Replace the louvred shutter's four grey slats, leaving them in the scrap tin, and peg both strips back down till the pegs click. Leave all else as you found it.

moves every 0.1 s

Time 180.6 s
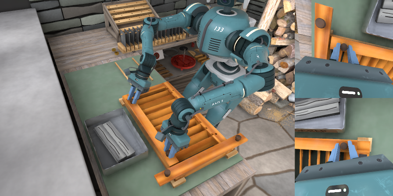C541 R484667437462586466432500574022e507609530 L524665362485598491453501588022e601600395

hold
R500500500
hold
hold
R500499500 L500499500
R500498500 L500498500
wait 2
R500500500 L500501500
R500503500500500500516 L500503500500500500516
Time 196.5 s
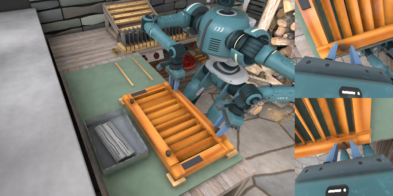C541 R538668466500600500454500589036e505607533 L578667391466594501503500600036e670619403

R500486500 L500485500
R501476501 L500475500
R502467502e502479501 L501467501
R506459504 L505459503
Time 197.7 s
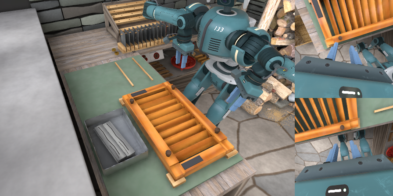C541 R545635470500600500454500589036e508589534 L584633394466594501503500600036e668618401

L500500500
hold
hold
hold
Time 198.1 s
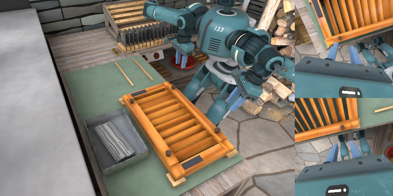C541 R545635470500600500454500589036e508589534 L584633394466594501503500600036e668618401

hold
hold
hold
hold
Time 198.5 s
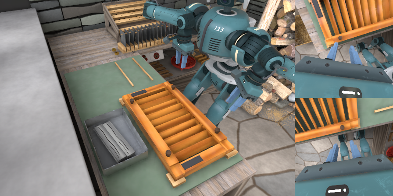C541 R545635470500600500454500589036e508589534 L584633394466594501503500600036e668618401

done
